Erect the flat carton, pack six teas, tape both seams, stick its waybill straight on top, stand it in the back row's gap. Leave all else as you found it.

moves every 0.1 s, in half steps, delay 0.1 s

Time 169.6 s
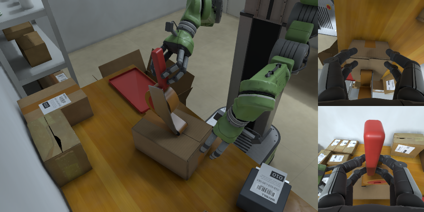C544 R497619400451553431422510562015t519485645i518516646m482515645r482484646e548619511 L535662367474595519447502415070t518544646i518458647m482456647r482545647e595619418

R565504451 L597468426483460462500t500518500i500482500m500482500r500517500
R562504451 L597466423483460462500t500518500i500481500m500481500r500518500
R555502456500498500500 L577472438485468469500t500515500i500481499m500481499r500518499
R543500469497498497500 L539486471491484483500t500515497i500482496m500482496r500518496
R526506484496500493500 Lt500517493i500483492m500483492r500518492
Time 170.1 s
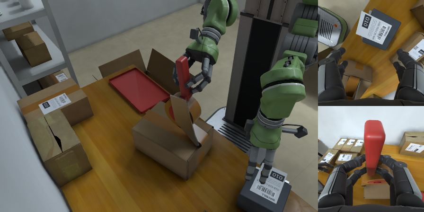C544 R513620387452553430422511562015t519485645i518516646m482515646r482484646e551617502 L558655349499600501476501403126t518570647i518429647m482429646r482571646e597612413

R514514494491500492500t500524487i500462477 Lt500515491i500482489m500482489r500518489
R510528498493500493500 L500496506t500519487i500480488m500481488r500520488
R510540498e500506503 Lt500518486i500481488m500481488r500519488e497508497
R514508494e503500494 L497496506500482500500
R517450488e501486473 L489496512500452500500
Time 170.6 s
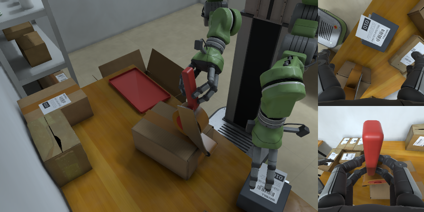C544 R517627384454553429423517562015t519485645i518516646m482515646r482484646e552619502 L558654349500600500478500402126t518598630i518402632m482402632r482599631e597612412

R490412505499500499500e494476478 L484492517500428500500e496492504
R440422540496500496500e493486490 L482490519500416500500e492484509
R393454570494500492500 L477490522500416500500
R367486580490498488500 L468490528500418500500
R355508581488500486500 L459496538500418500500
